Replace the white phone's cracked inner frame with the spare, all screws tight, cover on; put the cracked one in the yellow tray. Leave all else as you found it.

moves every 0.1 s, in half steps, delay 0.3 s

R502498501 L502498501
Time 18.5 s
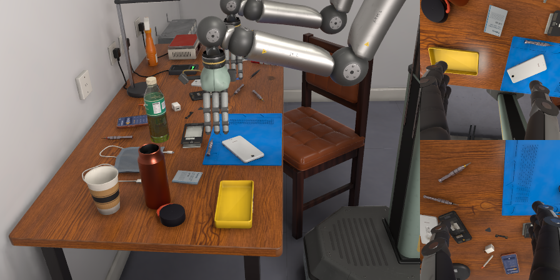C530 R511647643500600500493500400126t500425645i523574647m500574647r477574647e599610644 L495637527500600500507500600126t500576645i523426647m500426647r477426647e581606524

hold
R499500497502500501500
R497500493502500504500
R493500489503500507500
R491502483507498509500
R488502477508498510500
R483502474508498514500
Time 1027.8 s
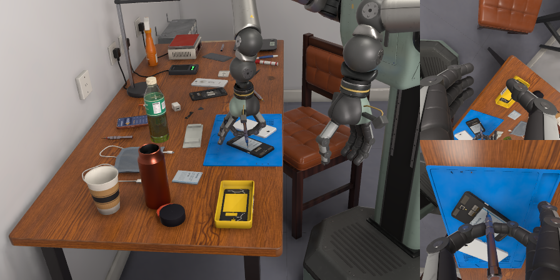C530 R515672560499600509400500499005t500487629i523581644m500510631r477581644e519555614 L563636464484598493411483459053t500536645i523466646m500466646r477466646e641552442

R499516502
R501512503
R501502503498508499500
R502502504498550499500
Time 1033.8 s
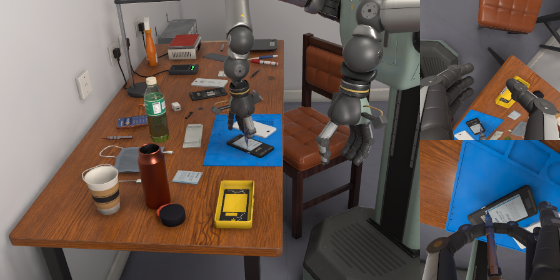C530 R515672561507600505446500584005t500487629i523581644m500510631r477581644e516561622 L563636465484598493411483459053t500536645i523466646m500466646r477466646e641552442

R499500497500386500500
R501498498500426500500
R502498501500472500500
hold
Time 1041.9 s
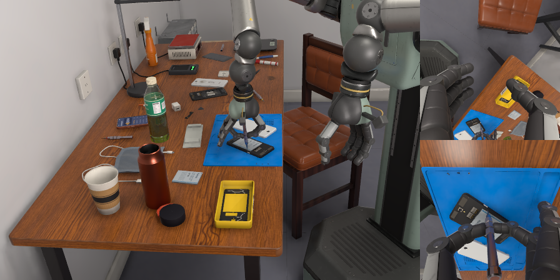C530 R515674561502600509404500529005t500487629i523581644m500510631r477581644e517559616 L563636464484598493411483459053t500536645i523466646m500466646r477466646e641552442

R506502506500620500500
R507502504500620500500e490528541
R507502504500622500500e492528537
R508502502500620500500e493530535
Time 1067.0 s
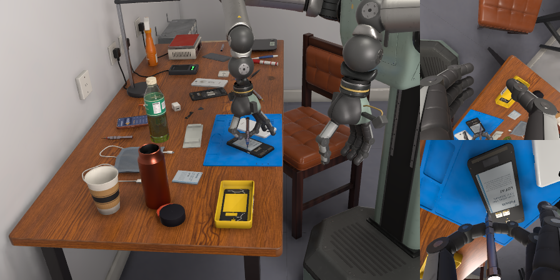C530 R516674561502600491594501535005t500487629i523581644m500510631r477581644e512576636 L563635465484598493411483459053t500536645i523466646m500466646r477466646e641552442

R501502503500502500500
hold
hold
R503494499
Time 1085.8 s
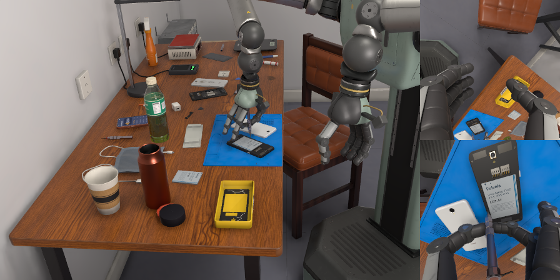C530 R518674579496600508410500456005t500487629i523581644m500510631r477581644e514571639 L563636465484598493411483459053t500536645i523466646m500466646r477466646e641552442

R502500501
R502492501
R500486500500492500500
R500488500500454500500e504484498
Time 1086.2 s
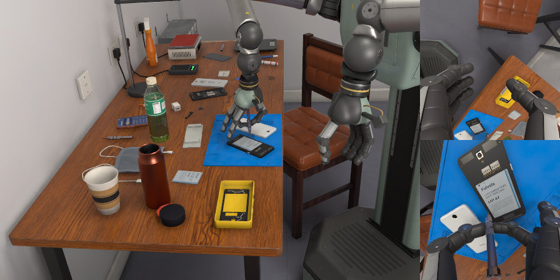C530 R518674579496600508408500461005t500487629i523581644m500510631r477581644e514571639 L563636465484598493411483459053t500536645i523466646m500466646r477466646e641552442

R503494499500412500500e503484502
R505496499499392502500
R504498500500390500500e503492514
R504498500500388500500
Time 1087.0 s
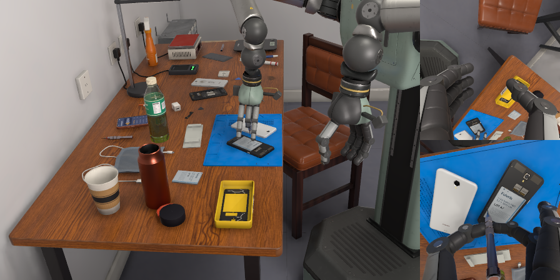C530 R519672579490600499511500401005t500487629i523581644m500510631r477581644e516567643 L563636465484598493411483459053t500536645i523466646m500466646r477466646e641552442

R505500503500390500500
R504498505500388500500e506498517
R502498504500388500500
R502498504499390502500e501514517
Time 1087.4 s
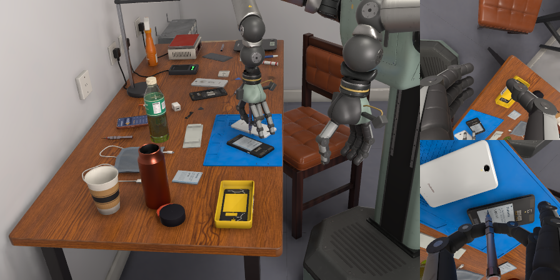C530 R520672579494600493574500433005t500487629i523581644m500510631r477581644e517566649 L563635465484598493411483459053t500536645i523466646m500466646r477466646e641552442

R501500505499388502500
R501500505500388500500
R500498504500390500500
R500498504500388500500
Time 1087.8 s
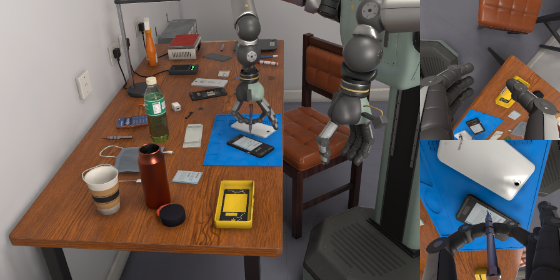C530 R520672580501600491598501521005t500487629i523581644m500510631r477581644e518568653 L563635465484598493411483459053t500536645i523466646m500466646r477466646e641552442

R498498503499388502500e495502485
R499498502500388500500
R498498503500390500500
R496498502500390500500
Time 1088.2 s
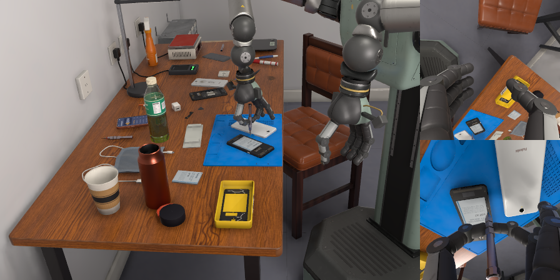C530 R520672580507600494558501581005t500487629i523581644m500510631r477581644e517567651 L563635465484598493411483459053t500536645i523466646m500466646r477466646e641552442

R497498501499388502500e494500471
R498498499499388502500
R498500499500388500500
R498498499500388500500
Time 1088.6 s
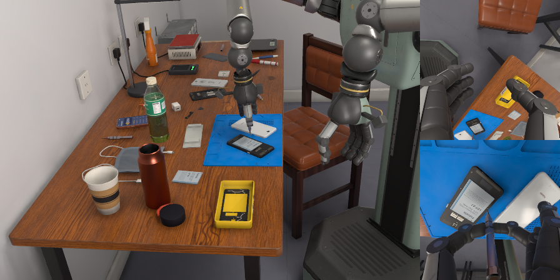C530 R519672581508600502470500595005t500487629i523581644m500510631r477581644e516566645 L563636465484598493411483459053t500536645i523466646m500466646r477466646e641552442

R498498499500390500500
R500498500500390500500e504478470
R501498498500396500500
R501498498500434500500
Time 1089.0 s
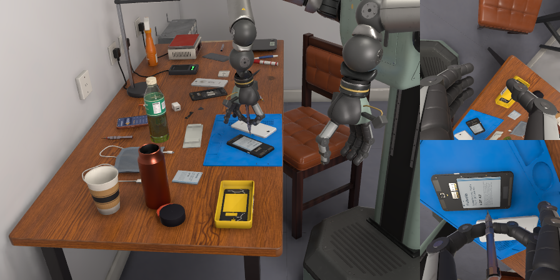C530 R518672580504600507414500550005t500487629i523581644m500510631r477581644e516563639 L563636465484598493411483459053t500536645i523466646m500466646r477466646e641552442

hold
hold
hold
R501508503
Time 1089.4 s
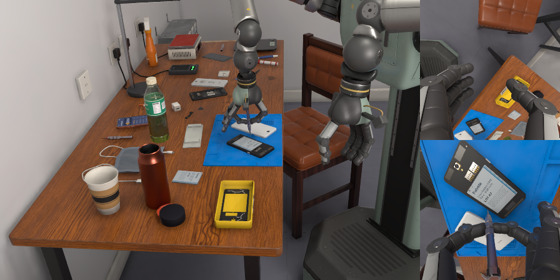C530 R518672580500600509400500503005t500487629i523581644m500510631r477581644e517560635 L563636464484598493411483459053t500536645i523466646m500466646r477466646e641552442

R501516503
R502512501
R502502501500508500500
R502502504500548500500m500467468
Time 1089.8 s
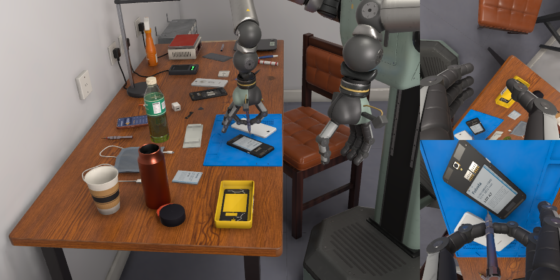C530 R518674580500600509400500503005t500487629i523581644m500510631r477581644e516561635 L563635465484598493411483459053t500536645i523466646m500466646r477466646e641552442

R501502505497594501500
R501502505497616501500e497520528
R503502507500620500500
R504502505501620498500
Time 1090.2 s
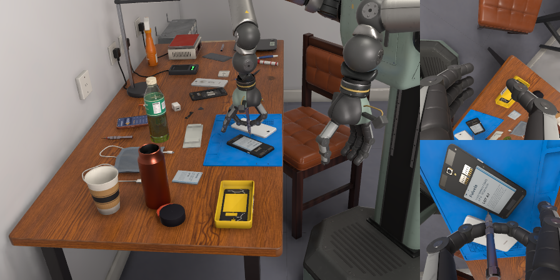C530 R518674580503600508407500537005t500487629i523581644m500510631r477581644e516563638 L563636464484598493411483459053t500536645i523466646m500466646r477466646e641552442

R504502505500620500500
R507502504500620500500e501524538
R507502504500622500500e503522534
R506502501500622500500e503520530
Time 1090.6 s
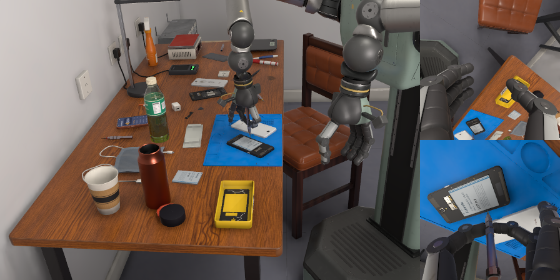C530 R519674581508600502470500595005t500487629i523581644m500510631r477581644e516568645 L563636465484598493411483459053t500536645i523466646m500466646r477466646e641552442

R506502501500622500500
R505502499500620500500
R505502499500620500500e501516517
R505502499500622500500
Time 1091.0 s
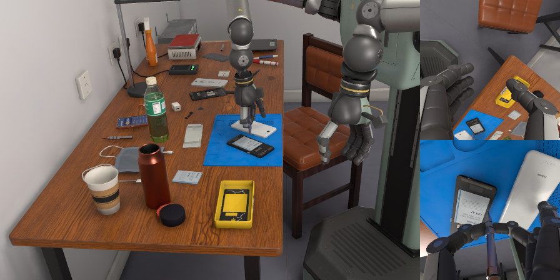C530 R520674581506600494565501576005t500487629i523581644m500510631r477581644e517572652 L563635465484598493411483459053t500536645i523466646m500466646r477466646e641552442

R504502498500622500500
R502502497498620499500e498508496
R502502497498620499500
R502502497500620500500
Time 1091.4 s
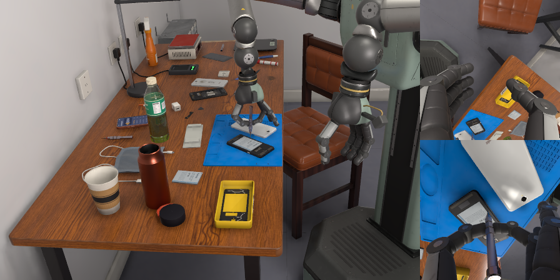C530 R520674580500600491600501508005t500487629i523581644m500510631r477581644e517576655 L563636465484598493411483459053t500536645i523466646m500466646r477466646e641552442

R501502498501620498500e491502472
R499502497500620500500
R499502497500622500500e491498464
R498502499500620500500e493484461
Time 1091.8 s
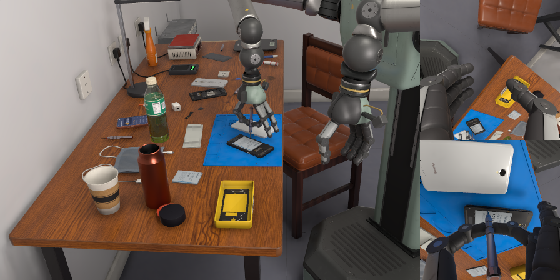C530 R520674579492600494561500421005t500487629i523581644m500510631r477581644e516576651 L563635465484598493411483459053t500536645i523466646m500466646r477466646e641552442

R496502500500620500500e495484462
R496502502500620500500e497478466
R498502503500620500500e497484473
R496502502500620500500
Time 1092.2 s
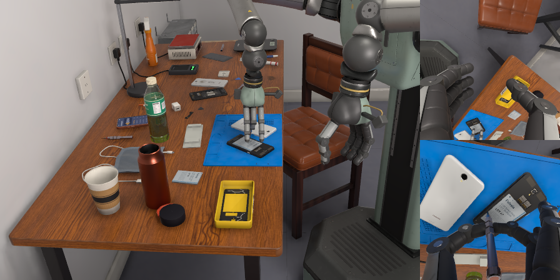C530 R519674579490600501487499401005t500487629i523581644m500510631r477581644e514574644 L563636465484598493411483459053t500536645i523466646m500466646r477466646e641552442

R498502503500612500500e495508492
R500502504500572500500
R501502503
hold
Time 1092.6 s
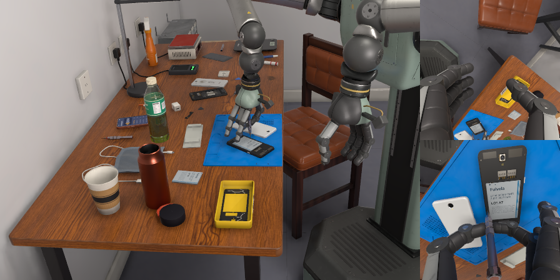C530 R518674579495600508413499451005t500487629i523581644m500510631r477581644e514572640 L563636465484598493411483459053t500536645i523466646m500466646r477466646e641552442

hold
R501494503
R499486502500492500500e504474500
R500486500500450500500e508464495
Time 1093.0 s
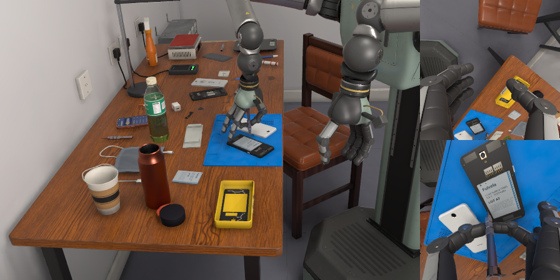C530 R518674579495600508410499455005t500487629i523581644m500510631r477581644e513572639 L563636465484598493411483459053t500536645i523466646m500466646r477466646e641552442

R504492498500406500500e507474497
R505498499500386500500e504486509
R504500500498382499500
R506500501498382499500
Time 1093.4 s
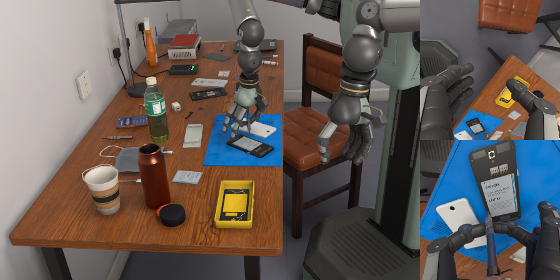C530 R518672579492600505441500419005t500487629i523581644m500510631r477581644e515567639 L563636465484598493411483459053t500536645i523466646m500466646r477466646e641552442

R504498500500380500500
R505498503500380500500
R505498503499380502500
R504498505499380502500e508498526
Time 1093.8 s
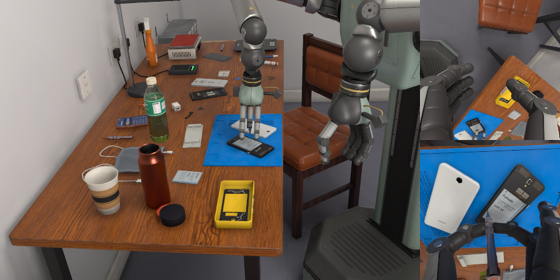C530 R519672578491600498526500403005t500487629i523581644m500510631r477581644e516567644 L563635465484598493411483459053t500536645i523466646m500466646r477466646e641552442

R505498503500380500500
R504498505500382500500e506496513
R501500505500380500500
R500500504500382500500e503490502
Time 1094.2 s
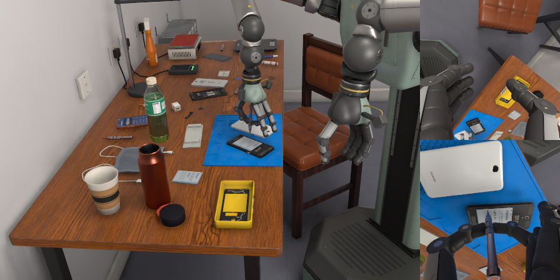C530 R520672579495600492586500449005t500487629i523581644m500510631r477581644e517566650 L563636465484598493411483459053t500536645i523466646m500466646r477466646e641552442

R501498505500380500500
R501496503499380502500e496512500
R500498504500380500500
R497500505500382500500
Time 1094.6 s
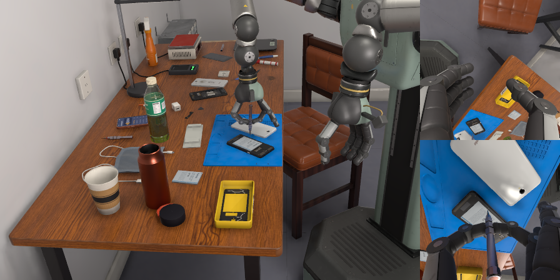C530 R520672580503600491593500535005t500487629i523581644m500510631r477581644e518565651 L563636465484598493411483459053t500536645i523466646m500466646r477466646e641552442

R498500503500382500500
R499498502500380500500e492506474
R497498501500380500500
R497500501499380502500
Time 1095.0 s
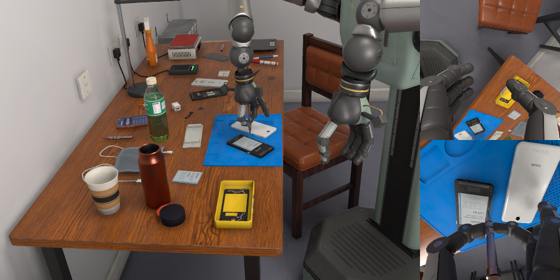C530 R519672581508600497531500595005t500487629i523581644m500510631r477581644e517565648 L563636465484598493411483459053t500536645i523466646m500466646r477466646e641552442

R497498498499380502500e496490467
R498498499500380500500
R498498499500380500500
R498498499500380500500
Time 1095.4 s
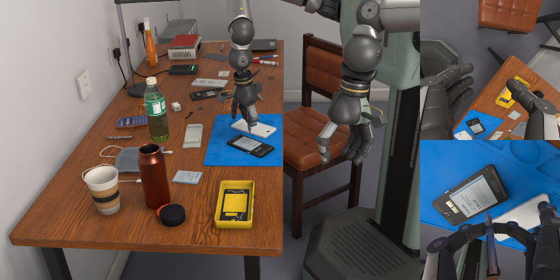C530 R519672580507600505444500583005t500487629i523581644m500510631r477581644e516565642 L563635465484598493411483459053t500536645i523466646m500466646r477466646e641552442

R501498498500390500500
R501498498500432500500
R502498501500474500500
hold
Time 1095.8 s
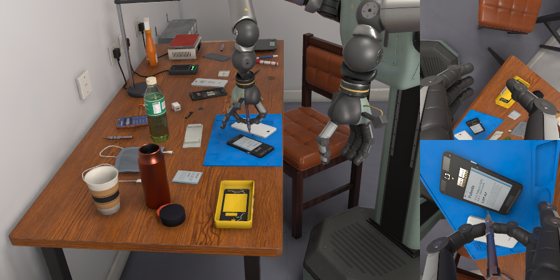C530 R518672580501600509401500511005t500487629i523581644m500510631r477581644e516561637 L563636465484598493411483459053t500536645i523466646m500466646r477466646e641552442

hold
R502510501
R502516501
R502510501
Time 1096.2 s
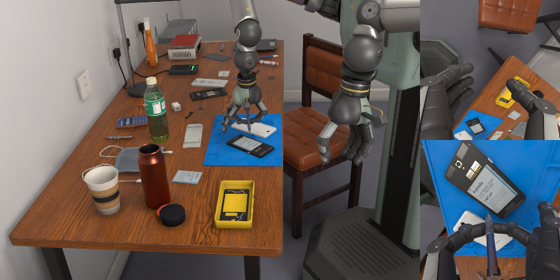C530 R518672580499600509400500499005t500487629i523581644m500510631r477581644e516561636 L563636465484598493411483459053t500536645i523466646m500466646r477466646e641552442

R501502503500508500500
R501502505500550500500
R501502505500594500500
R503502507500616500500
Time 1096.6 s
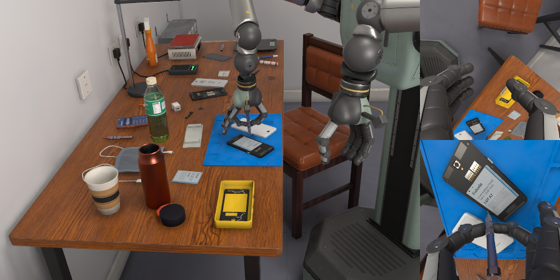C530 R518674580500600509400500502005t500487629i523581644m500510631r477581644e516562636 L563635465484598493411483459053t500536645i523466646m500466646r477466646e641552442

R503502507500620500500e497524533
R503502507500620500500
R506502506500620500500
R506502506500620500500e502522536
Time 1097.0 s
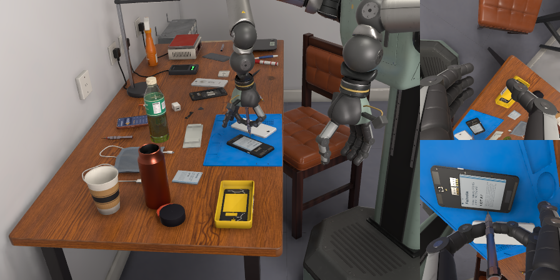C530 R518674581506600506430500572005t500487629i523581644m500510631r477581644e515567641 L563636465484598493411483459053t500536645i523466646m500466646r477466646e641552442

R507502504500620500500e504518533
R506502501500620500500e503520530
R506502501500620500500
R506502501500620500500
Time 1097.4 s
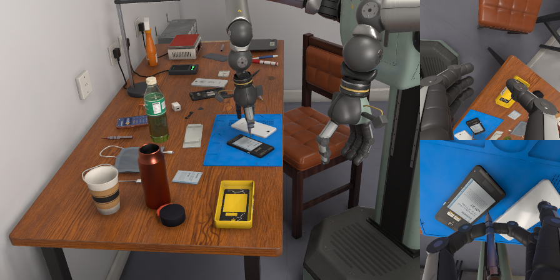C530 R519674581508600497522501597005t500487629i523581644m500510631r477581644e516571649 L563636465484598493411483459053t500536645i523466646m500466646r477466646e641552442

R506502501500618500500e503516518
R505502499501622498500
R504502498501622498500
R504502498500620500500e497508493
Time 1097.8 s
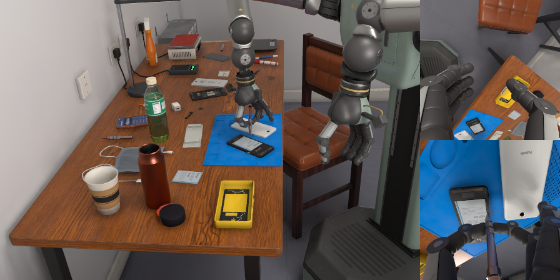C530 R520674581504600492584501554005t500487629i523581644m500510631r477581644e517575655 L563636465484598493411483459053t500536645i523466646m500466646r477466646e641552442

R504502498500620500500
R502502497500620500500
R499502497500618500500e491504476
R498502499500620500500
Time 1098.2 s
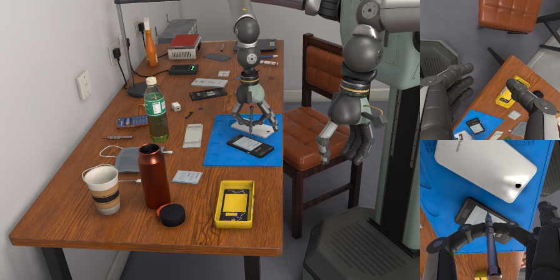C530 R520674580496600491594501467005t500487629i523581644m500510631r477581644e516577654 L563636465484598493411483459053t500536645i523466646m500466646r477466646e641552442

R498502499500620500500e492488463
R498502499500622500500e493478461
R497502501500620500500e497470459
R496502502500620500500e497476466
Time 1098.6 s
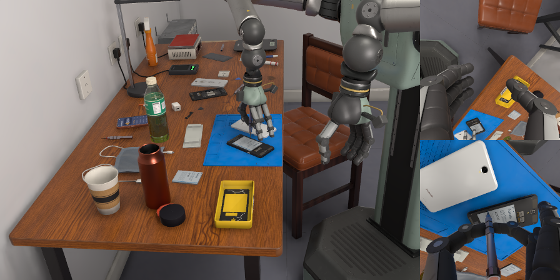C530 R520674579491600496535500406005t500487629i523581644m500510631r477581644e515577648 L563635465484598493411483459053t500536645i523466646m500466646r477466646e641552442

R496502502500620500500
R498502503500622500500e497488477
R497502505500612500500e500488481
R498502503500570500500
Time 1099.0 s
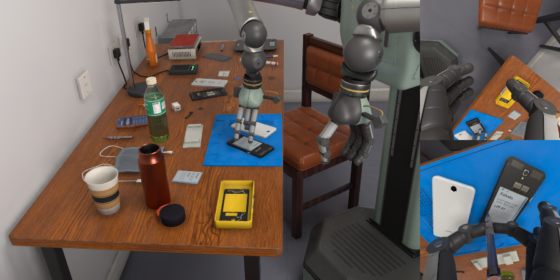C530 R519674579492600505439499420005t500487629i523581644m500510631r477581644e514572641 L563635464484598493411483459053t500536645i523466646m500466646r477466646e641552442

R501502503500528500500
hold
hold
R501494503
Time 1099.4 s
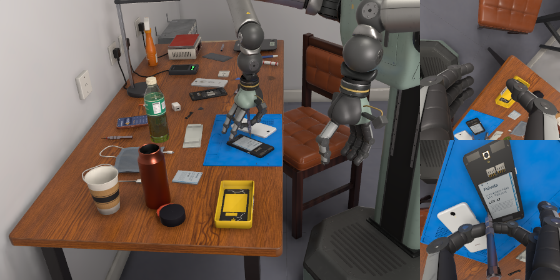C530 R518674579495600508412499453005t500487629i523581644m500510631r477581644e514571639 L563636465484598493411483459053t500536645i523466646m500466646r477466646e641552442

R501486503500492500500
R502488501498450499500e504486505
R503494499498406499500e506484506
R504498500500386500500
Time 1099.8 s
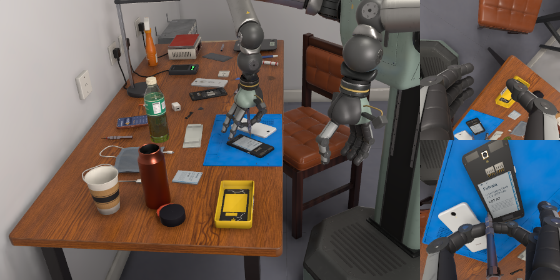C530 R518673579495600508413499451005t500487629i523581644m500510631r477581644e514570639 L563636465484598493411483459053t500536645i523466646m500466646r477466646e641552442

R505498499500382500500
R505498499500382500500e504490521
R505498503499380502500
R505498503499382502500
